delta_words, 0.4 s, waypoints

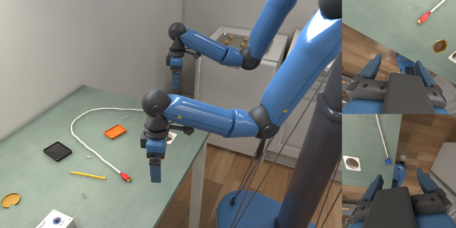R 27 626 1157, 0 100 0, 9 0 100, 94. L -37 626 624, 0 100 0, 9 0 100, 94. Base. Camera 772, 0 57 82, 100 0 0

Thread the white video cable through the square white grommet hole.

R down 1 away 1 tipaway 0 L away 1 tipaway 0 B504539463
